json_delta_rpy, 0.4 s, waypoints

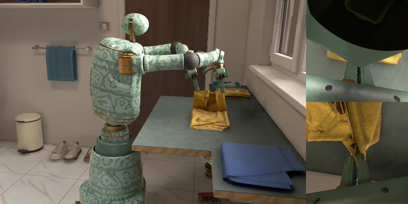R 635 -142 940, 13 -38 -92, 19 92 -35, 5. L 496 -108 939, 26 -39 -89, -20 -92 34, 3. Base. Camera 159 -1702 1289, 5 97 -26, 100 -5 1

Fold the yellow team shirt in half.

{"right": {"position": {"x": -0.4, "y": -1.8, "z": 0.2}, "grip": 0.00}, "left": {"position": {"x": 0.3, "y": -0.8, "z": 0.5}, "grip": 0.00}, "base": {"forward": -18.8, "left": -89.0, "turn_left": 0.0}}
